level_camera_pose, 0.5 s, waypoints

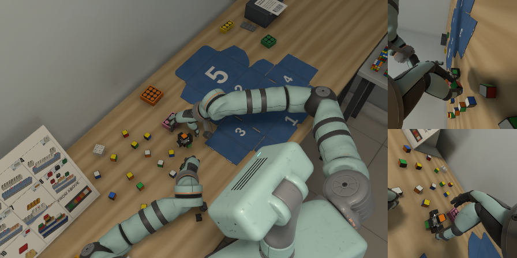R -40 1100 694, -2 100 0, -94 -2 34, 71, tips 12 -3 104, 20 81 105, 5 82 105. L -41 1132 576, -40 83 39, -43 21 -88, 5, tips 13 -27 104, 13 -53 105, 6 -37 54. Base. Camera 1185, -1 84 54, 100 1 0
R490775423498600500406498534071t500500500i500500500m500500500 L490783394460583539457521412005t500500500i500500500m500500500 B500500500

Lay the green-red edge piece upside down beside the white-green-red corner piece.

R490781423500600500437500578072t501499500i500501500m500501500 L498789397433553553439501421000t501490497i501509497m500500499 B500501500
